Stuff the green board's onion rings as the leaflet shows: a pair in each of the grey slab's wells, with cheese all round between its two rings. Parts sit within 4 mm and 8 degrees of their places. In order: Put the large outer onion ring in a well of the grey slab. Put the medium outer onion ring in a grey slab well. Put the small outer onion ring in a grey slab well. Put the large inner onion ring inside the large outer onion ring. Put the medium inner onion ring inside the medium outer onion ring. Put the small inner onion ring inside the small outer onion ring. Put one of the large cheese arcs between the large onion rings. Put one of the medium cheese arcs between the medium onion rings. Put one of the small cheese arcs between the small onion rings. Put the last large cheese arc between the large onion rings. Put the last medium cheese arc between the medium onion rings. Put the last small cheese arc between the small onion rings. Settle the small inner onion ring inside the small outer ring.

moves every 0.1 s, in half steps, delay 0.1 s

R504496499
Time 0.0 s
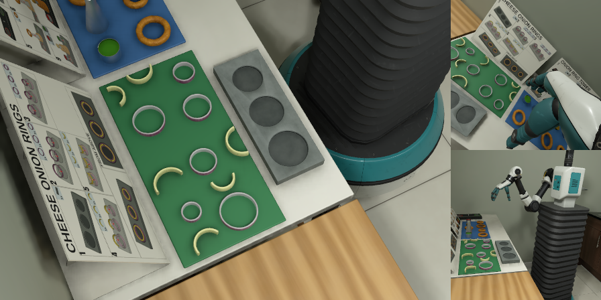C565 R505734451500600500419500442096t515488623i521606624m504606625r487607622l472604602e555749501

B501502500
B503509501
R502498498 B506518503
B509527505
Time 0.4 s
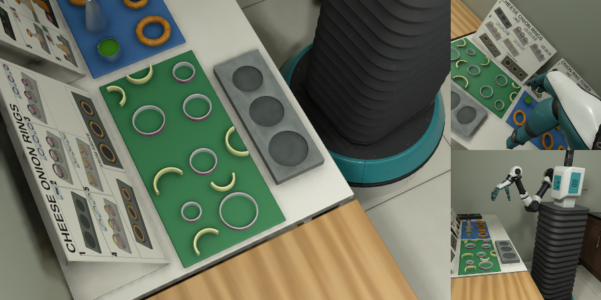C565 R506733449500600500419500442096t515488623i521606624m504606625r487607622l472604602e557749496

B512536506
B514544507
B517551508
B518556508
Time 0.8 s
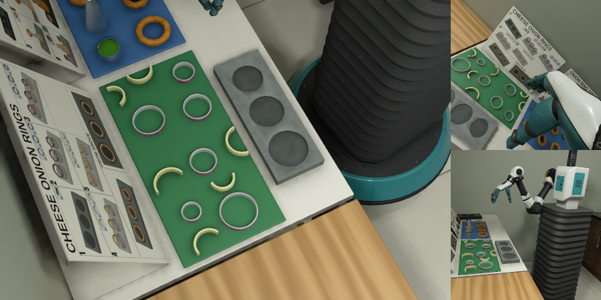C565 R513734427500600500420500440096t515488623i521606624m504606625r487607622l472604602e563749477

B520561509
B521563510
B521566511
B522568511
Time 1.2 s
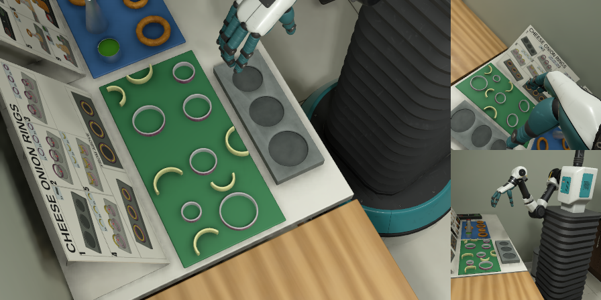C565 R524734398500600500422500438096t515488623i521606624m504606625r487607622l472604602e572749449

B522567510
R504496501 B521566510
B520562510
B519557509
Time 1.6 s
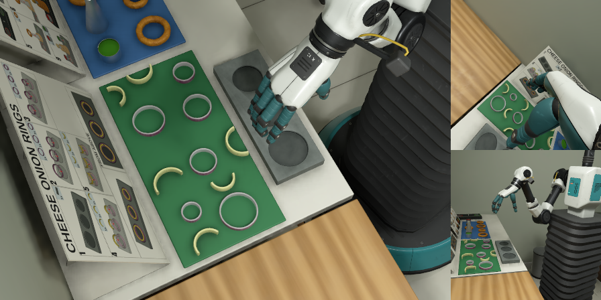C565 R539734363500600500424500435096t515488623i521606624m504606625r487607622l472604602e583749420

B517552508
B515546507
B512538506
B510530505
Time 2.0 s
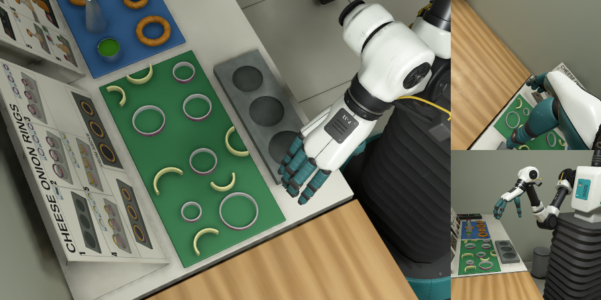C565 R547734344500600500425500434096t515488623i521606624m504606625r487607622l472604602e591749400

B507522504
B504512502
hold
hold
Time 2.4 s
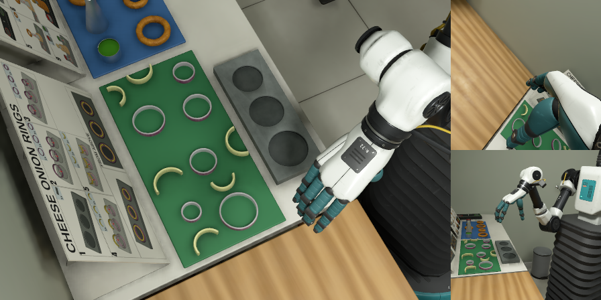C565 R550734338500600500426500433096t515488623i521606624m504606625r487607622l472604602e594749394

hold
hold
hold
hold
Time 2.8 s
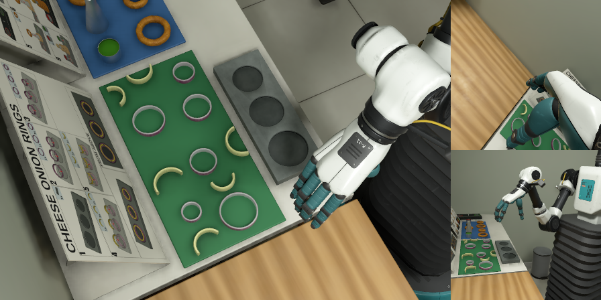C565 R549734339500600500425500433096t515488623i521606624m504606625r487607622l472604602e594749393

R504506499e500508500
R502522500e498524502
R502540502e500542502
R502546500e500548498
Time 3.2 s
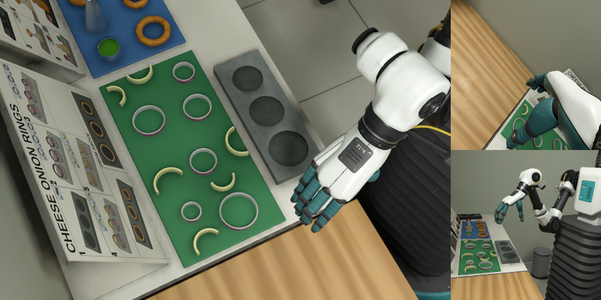C565 R549740339500600500426500433096t515488623i521606624m504606625r487607622l472604602e594753394

R504540499e499546494
R504524499e498536491
R504508499
hold
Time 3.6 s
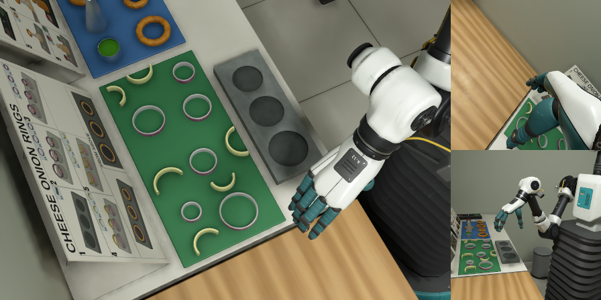C565 R549745339500600500425500433096t515488623i521606624m504606625r487607622l472604602e594760393

hold
hold
hold
hold
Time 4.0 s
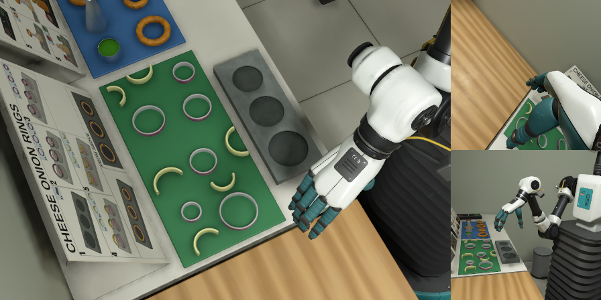C565 R549744339500600500426500433096t515488623i521606624m504606625r487607622l472604602e594760393

hold
Ri501500500r500487501l500497502
Ri502500500m501500500r500460494l502476507
Ri502500500m502500500r502439468l506444494
Rm502500500r503450451l507440465
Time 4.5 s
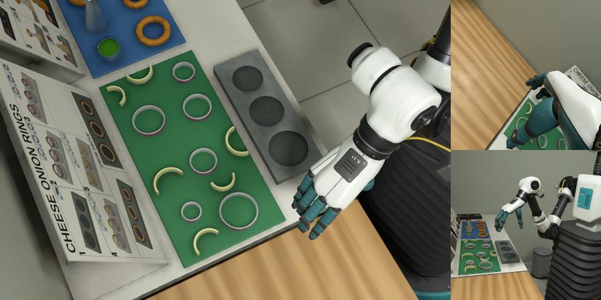C565 R549745339500600500425500433096t515488623i523605624m505606625r487563613l474575609e594760393

Rr502476457l504463454
Rr501495479l501492468
Rl500501486
Rr500501495l501501494
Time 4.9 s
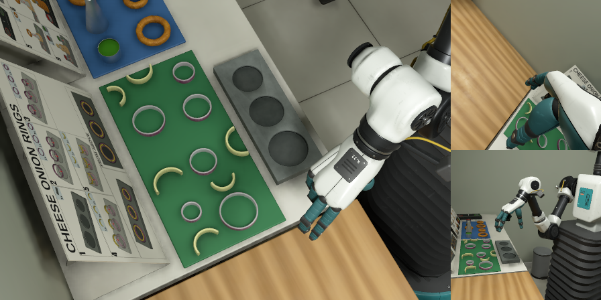C565 R549745339500600500425500433096t515488623i523606624m506606625r490539571l478539563e594760393

hold
R500498500500500502500
R493500503501500504500
R487504506502500509500r500500499
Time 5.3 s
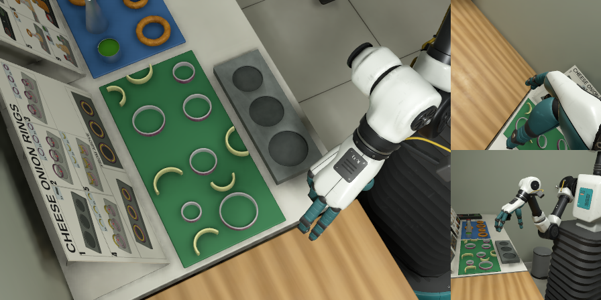C565 R548745339499600501425499433096t515488623i523606624m506606625r490540567l479539559e594760393

R480508506502502511500
R474510507504502513500
R469512510505502515500
R463514513504500519500
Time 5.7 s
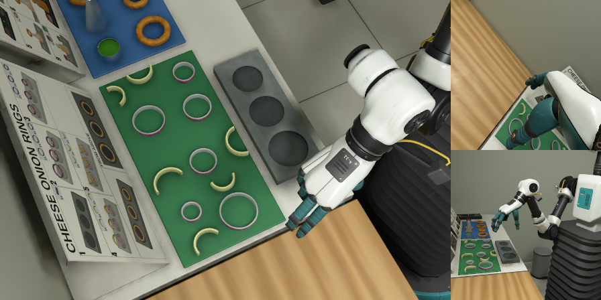C565 R543747341491600503425495434096t515488623i523606624m506606625r490540566l479539559e593762396

R458516516506500522500
R452516519507500526500
R449518523511500529500
R446518526512500531500
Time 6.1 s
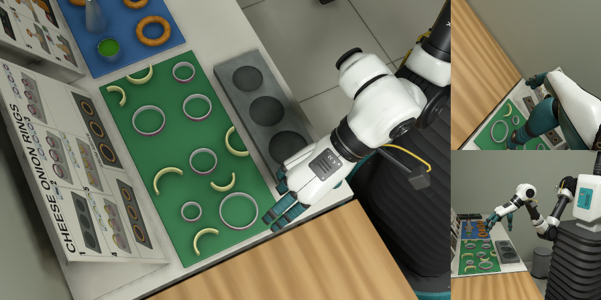C565 R532751344475596508427486433096t515488623i523606624m506606625r490540566l479539559e593765401

R443516532514500533500
R440514535516500536500
R440512537519498538500
R440510539523496541500
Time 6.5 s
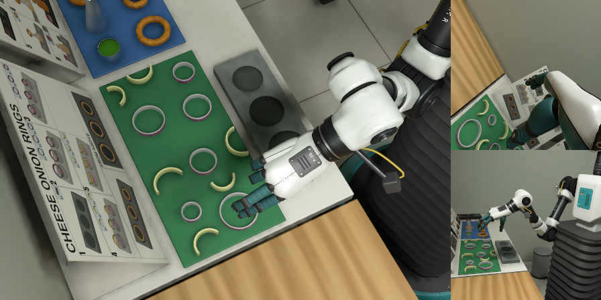C565 R519754351453586517432476431096t515488623i523606624m506606625r490540566l479539559e592769410

R441508544524494543500
R442502546528494546500
R447498545529492548500
R451494542533490551500
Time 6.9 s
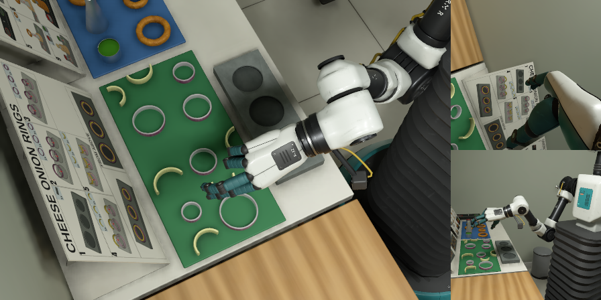C565 R506754361428564528443470423096t515488623i523606624m506606625r490540566l479539559e591773421

R458492541537488552500
R464490538539486552500
R473486534541484553500
R482484529544484555500
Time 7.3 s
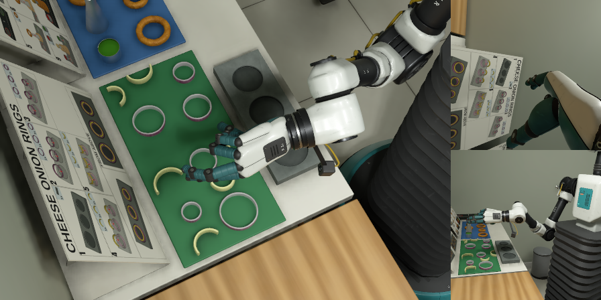C565 R497751368409526532461475411096t515488623i523606624m506606625r490540566l479539559e591776434

R492484523546482556500
R503486515548478556500
R511482506552478559500
R517470497558482568500
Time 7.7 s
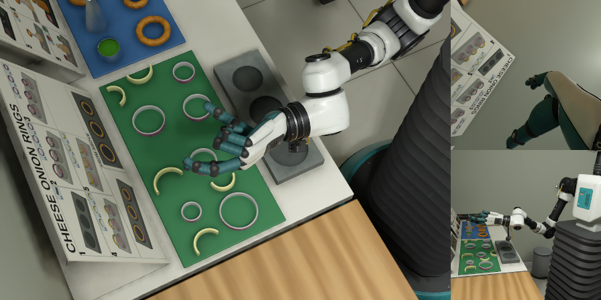C565 R496747371404479520481495402096t515488623i523606624m506606625r490540566l479539559e592776449

R518452483568490580500
R518438469574500590500
R522434457576508594500
R530440451574512594500
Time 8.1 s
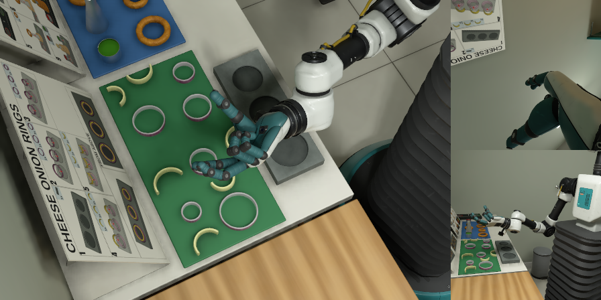C565 R500734365434426494475530408096t515488623i523606624m506606625r490540566l479539559e591776451

R537454446572516593500
R541468443569516595500
R544484441569514595500
R546500440569514595500
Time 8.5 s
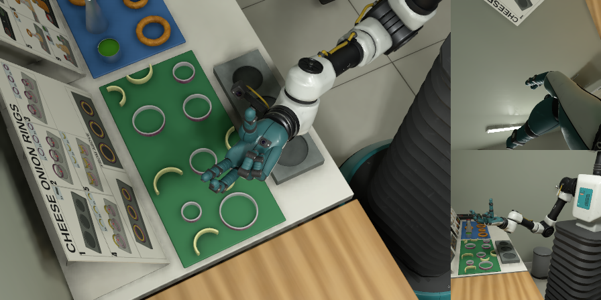C565 R510728353488411456441542431096t515488623i523606624m506606625r490540566l479539559e588775446

R544516441566512592500
R541532445566510594500
R536546450564506592500
R531558457562504589500
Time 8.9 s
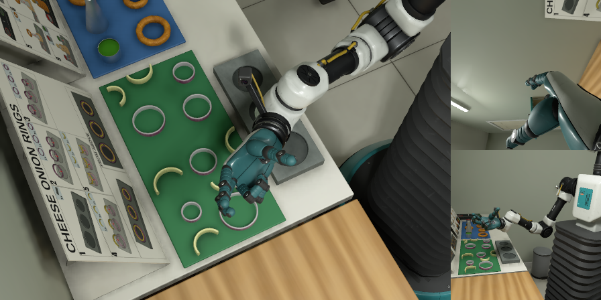C565 R520735341532446422415520451096t515488623i523606624m506606625r490540566l479539559e586774442

R525564464559502587500
R519572473557498584500
R514576482556494580500
R507578493555490576500
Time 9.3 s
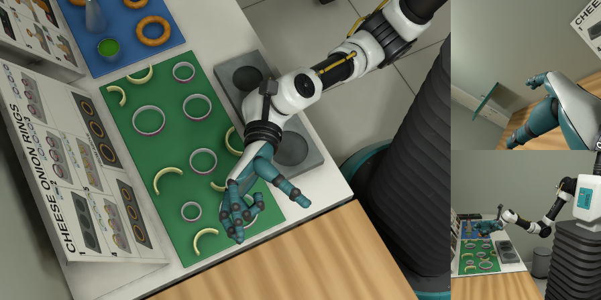C565 R524755335549511413415485450096t515488623i523606624m506606625r490540566l479539559e584773437

R502578502554488571500
R496576511552486567500
R493572517549484562500
R489566524548482558500
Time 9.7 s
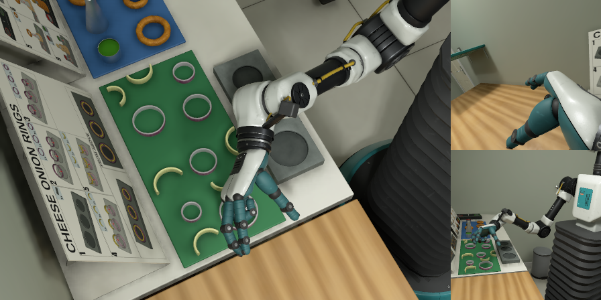C565 R523770337542555428429470436096t515488623i523606624m506606625r490540566l479539559e582772434

R488560530547480552500
R487552534544480547500
R487546536541480542500
R487542538540480536500
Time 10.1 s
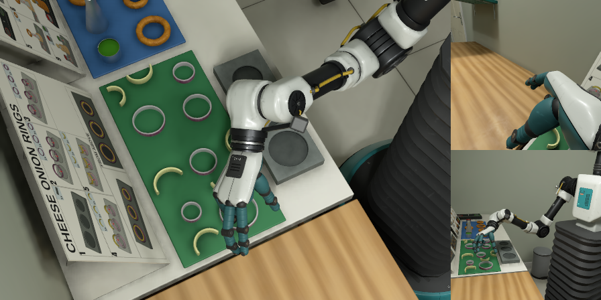C565 R519783345526585454450471418096t515488623i523606624m506606625r490540566l479539559e581771431

R487534538537480531500
R487528538535480529500
R489524537530482524500
R491518535529482520500
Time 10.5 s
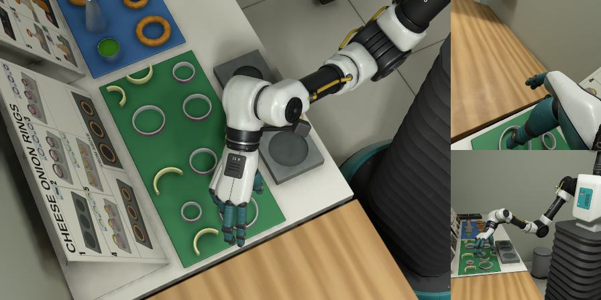C565 R515791353512597478466483407096t515488623i523606624m506606625r490540566l479539559e580770429

R492514531525484517500
R493508527522486514500
R495508524518488512500
R496504520515490509500
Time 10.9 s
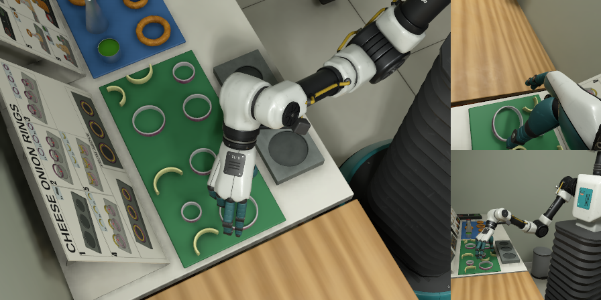C565 R513794360503600494477495403096t515488623i523606624m506606625r490540566l479539559e579769427

R499502514511494506500
R500500510507496505500
hold
R502498502
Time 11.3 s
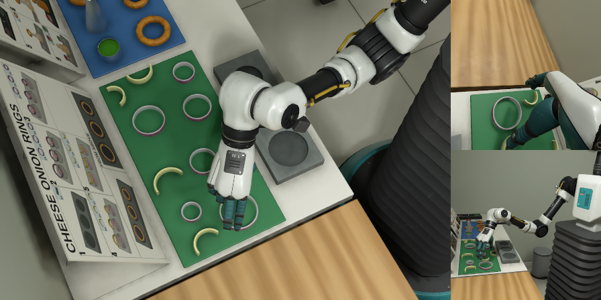C565 R512795362500600500481500402096t515488623i523606624m506606625r490540566l479539559e579769427

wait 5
R504492499
hold
hold
R504496501
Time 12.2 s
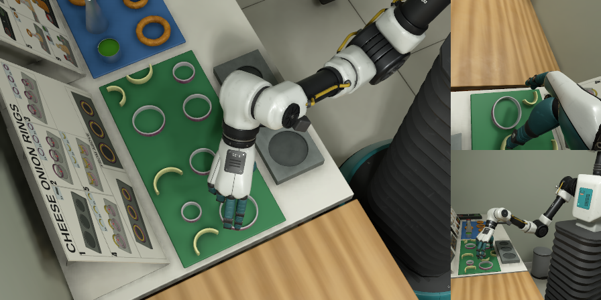C565 R513794362500600499481499402096t515488623i523606624m506606625r490540566l479539559e579769427

hold
Rt500501500i500499500m500499500
R502512498t500505501i500493501m500495500
R502534498
R503552496t500506501m500495500
R503556496t500504501i500498500m500499500
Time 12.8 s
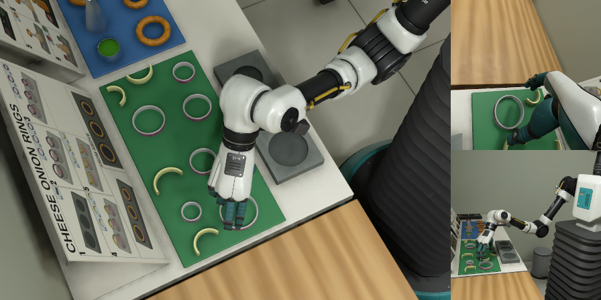C565 R512800362500600500481500402092t515493624i523599625m506601625r490540566l479539559e580770427

R503542496t500510502i500495501m500496500r500500498l500500499
R502520498t500501500i501500500m500498500r500500499l500500501
Rr500500501l500500501
Rt500496499r500500501
